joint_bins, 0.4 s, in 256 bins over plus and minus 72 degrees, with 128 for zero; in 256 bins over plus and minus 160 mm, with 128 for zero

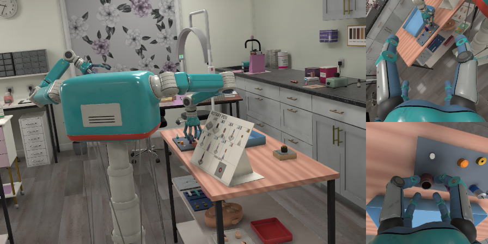R joints 60 69 -81 116 -105 69 -110, 381 -302 61, 1 1 -100, 99 -14 0, 41, tips 0 -27 123, 28 0 123, 0 27 123, -28 0 123. L joints 50 63 -5 113 -62 89 -101, 389 222 434, 9 -76 -64, -96 -23 14, 126, tips 0 73 123, 73 0 123, 0 -73 123, -73 0 123. Torso joints 531. Base. Camera -1762 -783 658, 95 24 -22, 22 -97 -9

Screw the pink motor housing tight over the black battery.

127 127 127 127 127 127 127 84 128 128 128 128 128 128 128 128 128 128 128 128 128 128 128 128 128 128 128 255 128 128 128 128 128 128 128 128 128 128 128 128 128 128 128 128
